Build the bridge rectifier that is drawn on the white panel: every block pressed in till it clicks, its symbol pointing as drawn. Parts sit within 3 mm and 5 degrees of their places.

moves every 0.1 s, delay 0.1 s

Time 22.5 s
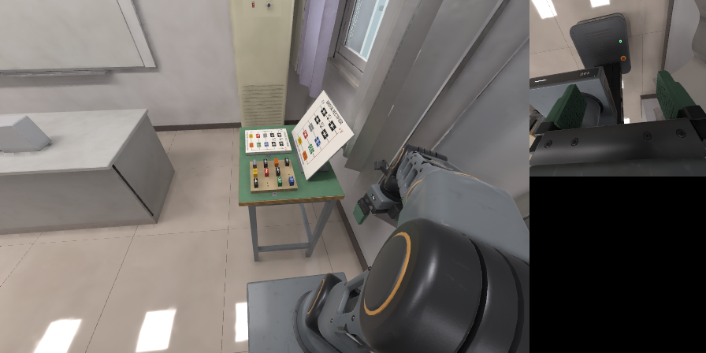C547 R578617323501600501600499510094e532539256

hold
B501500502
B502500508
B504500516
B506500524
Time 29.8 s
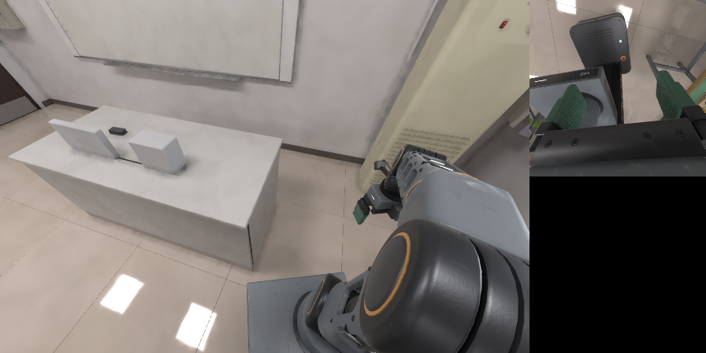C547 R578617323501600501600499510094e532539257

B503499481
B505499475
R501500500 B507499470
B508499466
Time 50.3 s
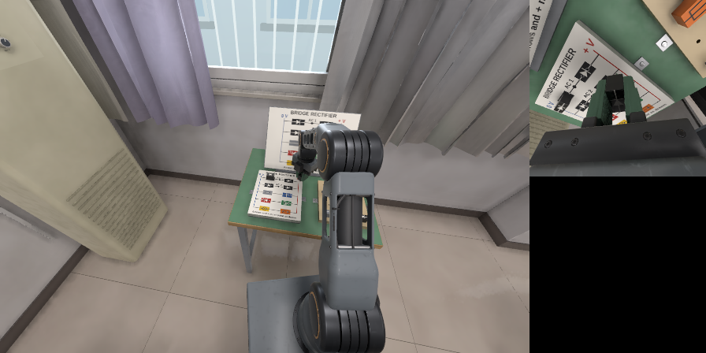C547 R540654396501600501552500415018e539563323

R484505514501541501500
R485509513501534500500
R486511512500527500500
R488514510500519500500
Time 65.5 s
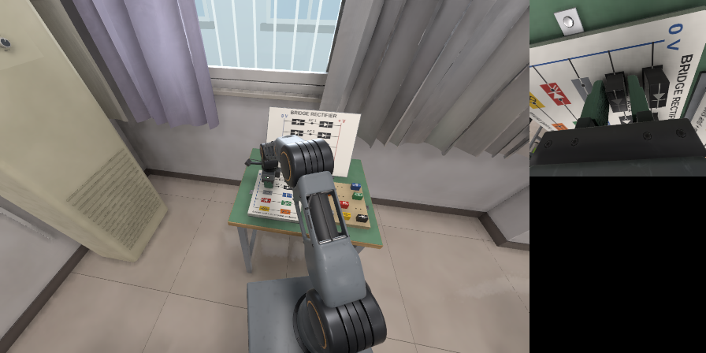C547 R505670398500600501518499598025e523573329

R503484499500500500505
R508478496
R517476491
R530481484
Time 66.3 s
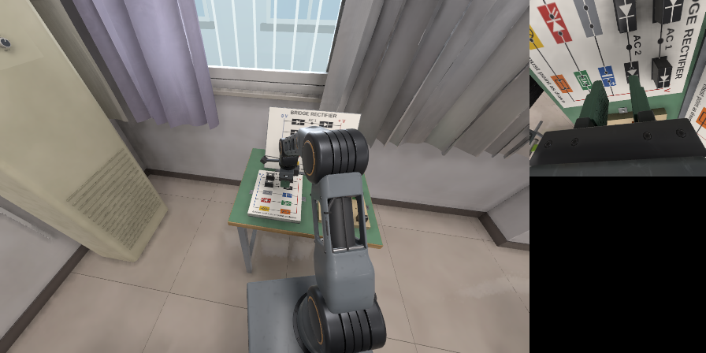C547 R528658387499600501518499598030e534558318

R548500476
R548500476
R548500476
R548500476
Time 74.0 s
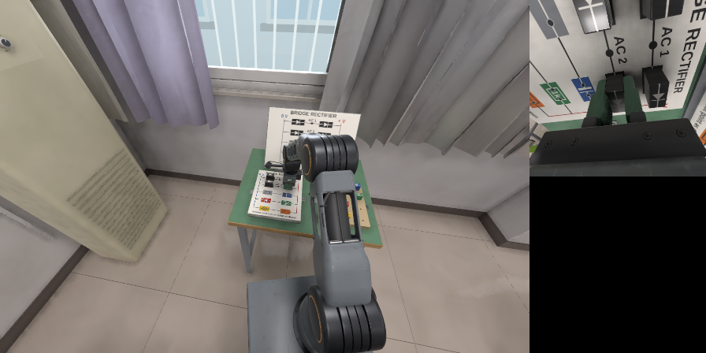C547 R527670395500600501517499599018e533568328

R500501501
R500500501
hold
hold
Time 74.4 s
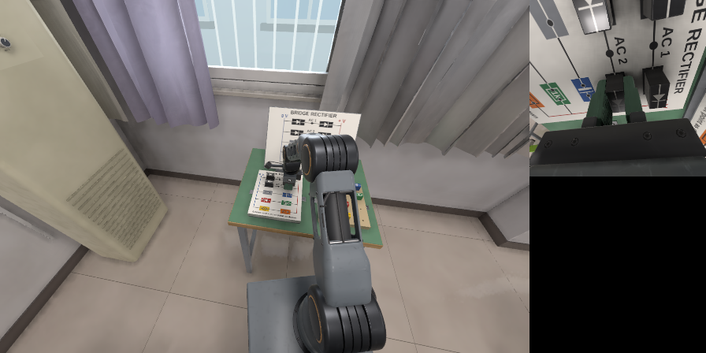C547 R527670394500600501517499599018e534568327

hold
hold
R500499500
R500498500
hold
hold
R500500500
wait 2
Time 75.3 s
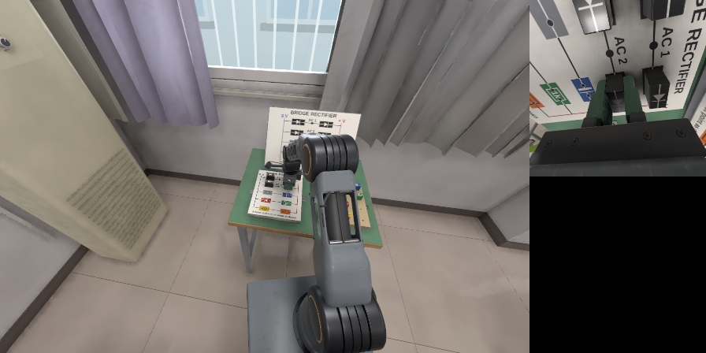C547 R527670394500600501517499599018e534568327

hold
R500500500500500500510
R500500500500500500507
hold
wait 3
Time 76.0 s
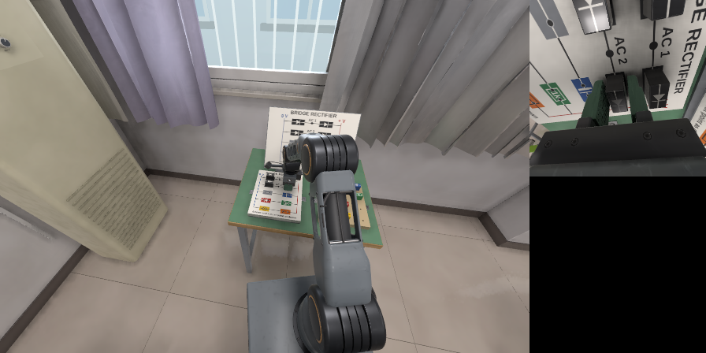C547 R527670394500600501517499599025e533568327

R500497500500500500505
R500492500
R502485499
R505479495
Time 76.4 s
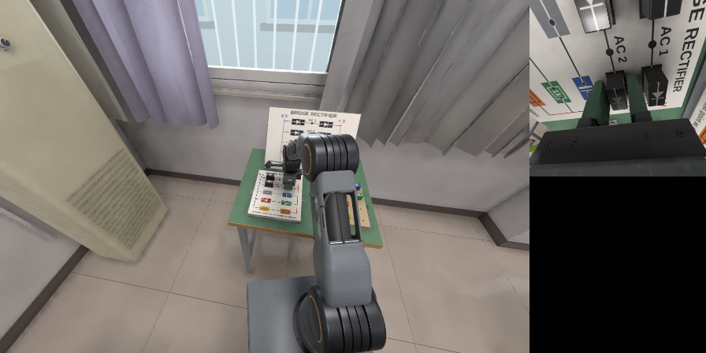C547 R527668394500600501517499599030e534566326

R512477489
R522481479
R530487470
R535493466
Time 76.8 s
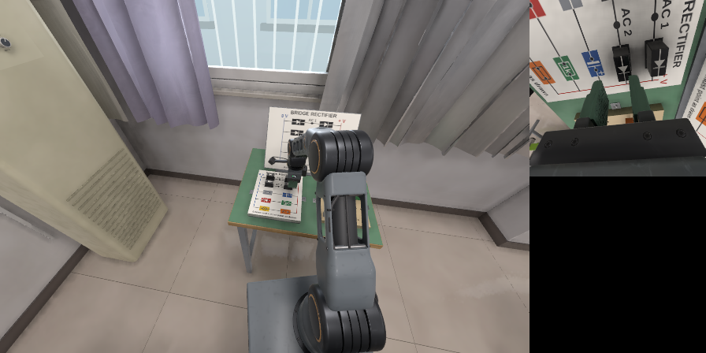C547 R535659388500600501517499599030e538557318

R537498464
R538500464
R537500464
R536501465
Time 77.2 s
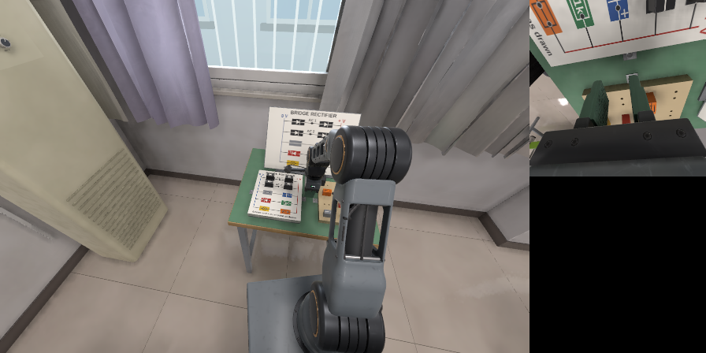C547 R551658373500600501517499599030e544551308

R533503468
R527507474
R520510481
R512511489
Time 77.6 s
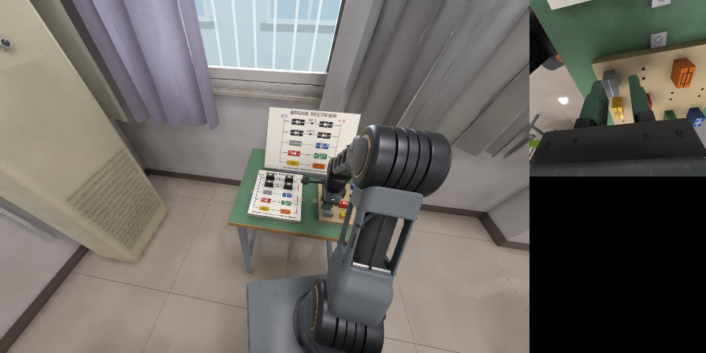C547 R564660360500600501517499599030e549548303

R506509494
hold
hold
R500500500
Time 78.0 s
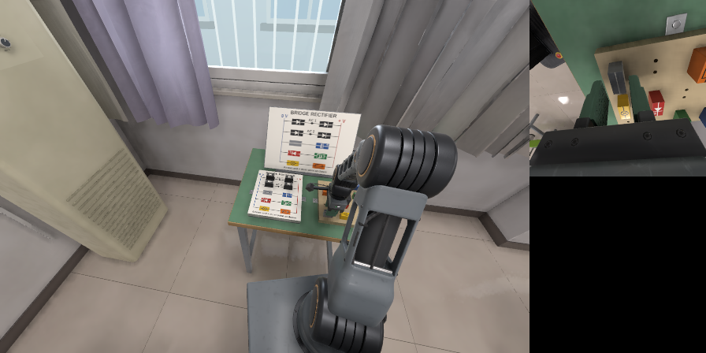C547 R566663357500600501517499599030e550549304

hold
R500502500
R499506501500501500500
R499510501
R499513500
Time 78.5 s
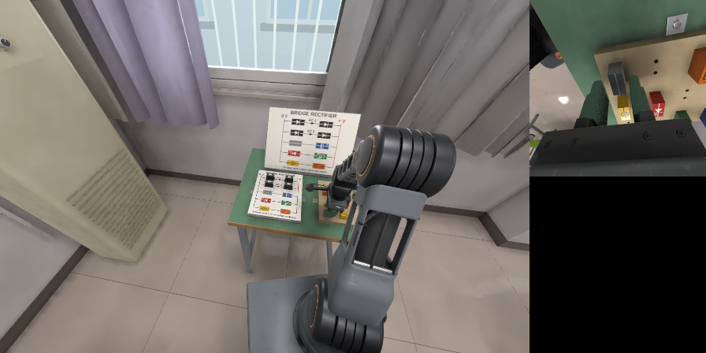C547 R566665358500600501518499598030e551550306

R500513500
R500511500
R500507500
R500504500
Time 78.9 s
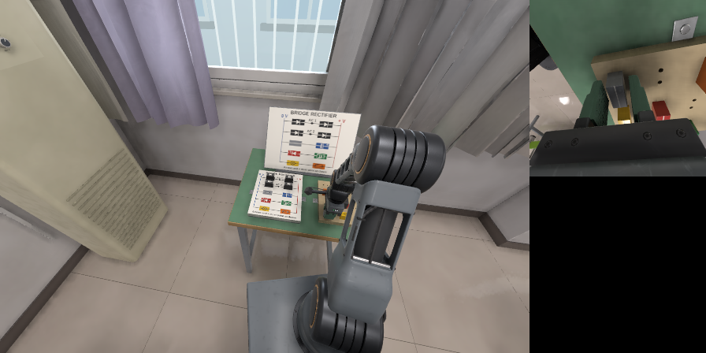C547 R566670358500600501518499598030e551552309

R500503500
hold
hold
R500499500501500500479
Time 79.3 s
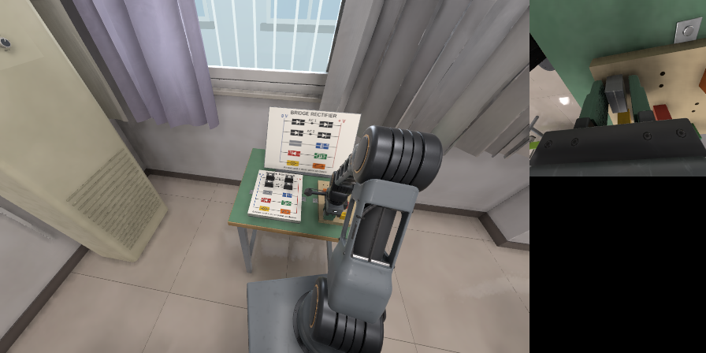C547 R566671358500600501518499598030e552552309

hold
R500500500500500500500
hold
hold
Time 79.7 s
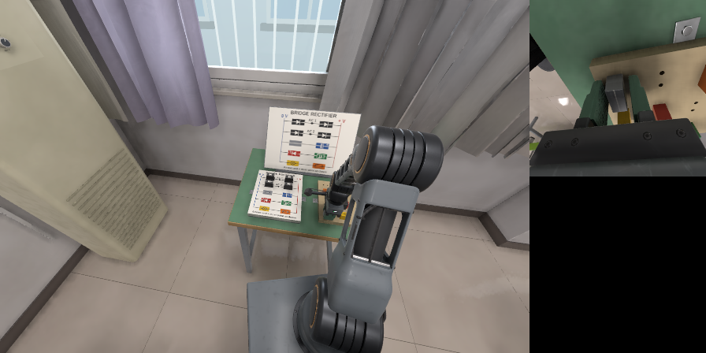C547 R566671358500600501518499598026e552552309

hold
hold
R500495500
R500489500
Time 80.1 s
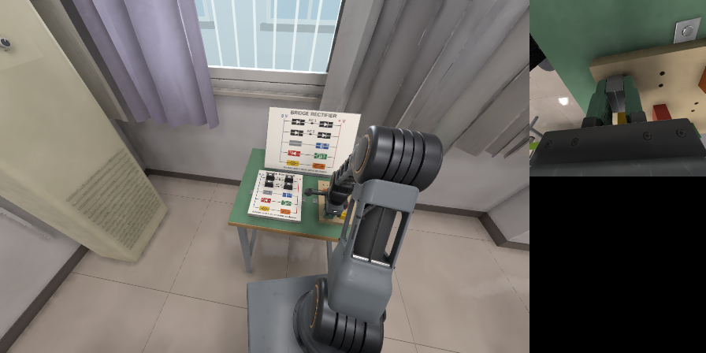C547 R566671358500600501518499598018e551552308

R499481500
R496474502
R486471507
R474472513
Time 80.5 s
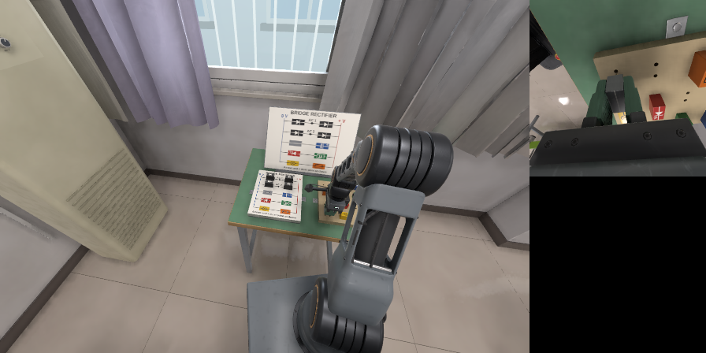C547 R564661358500600501518498598018e548548302

R463481518
R456490521
R453497523
R453500523
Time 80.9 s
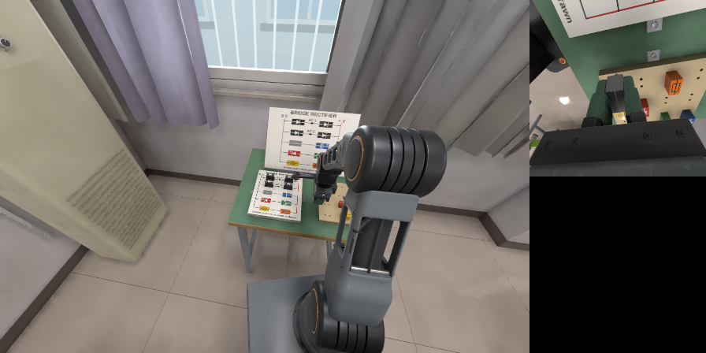C547 R548654366501600501518499598018e541548304

R453500523
R453500523
R453501523
R453502523
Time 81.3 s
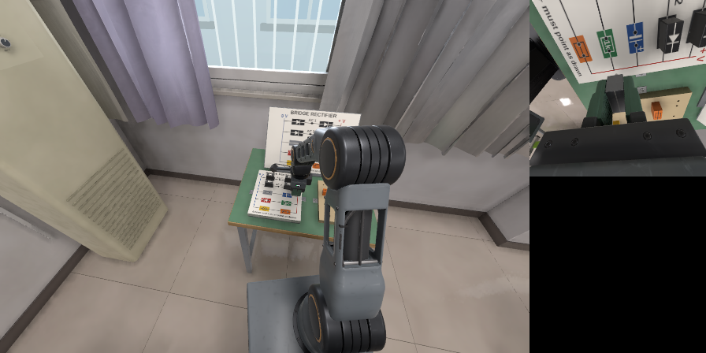C547 R527654376501600501518499598018e533552310

R454505522
R457510520
R467517516
R478522512
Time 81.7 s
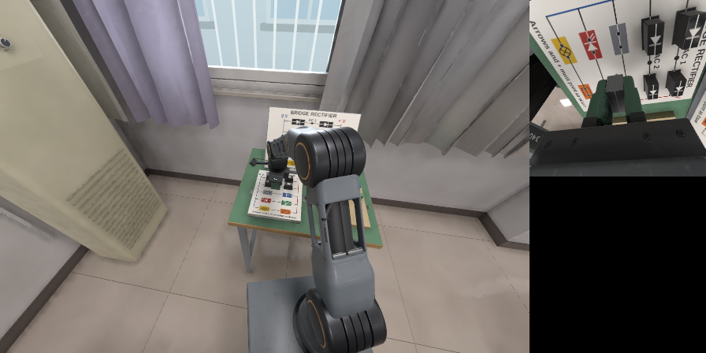C547 R508657385500600501518499598018e525560318

R488521507
R496516502
R499508500
R500503500
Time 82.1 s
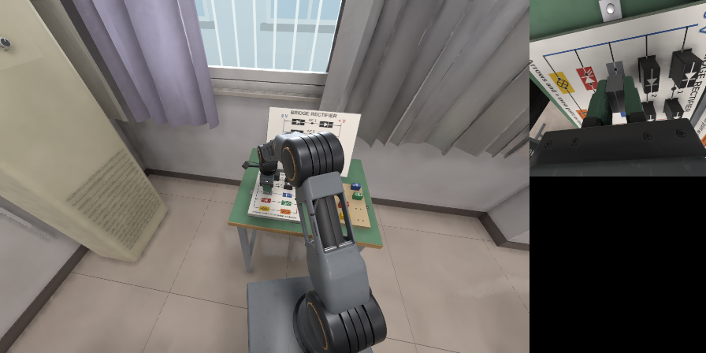C547 R503665387500600501518499598018e523564322

hold
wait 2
R500501499
R500503499
R500504500
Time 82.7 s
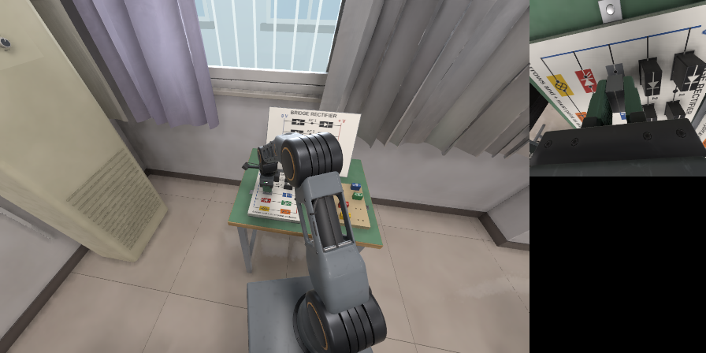C547 R503666387500600501518499598018e523564322

R500505500
R500506500
R500506500
R500506500
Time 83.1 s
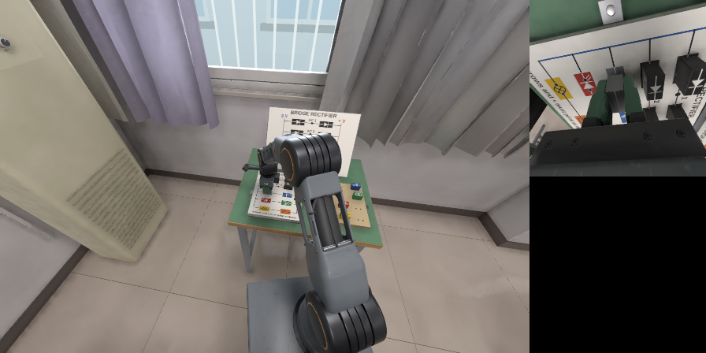C547 R503668387500600501518499598018e522565323

R500505500
R500505500
R500506500
R500506500
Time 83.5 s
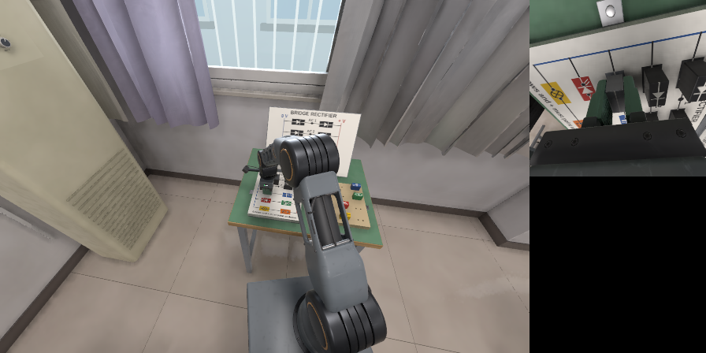C547 R503670388500600501518499598018e522566324

R500508500
R500511500
R500513500
R500500501
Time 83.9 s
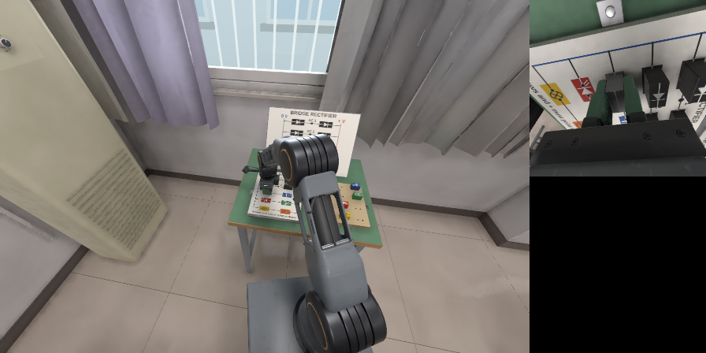C547 R503670388500600502518499598018e522567325

hold
hold
hold
hold
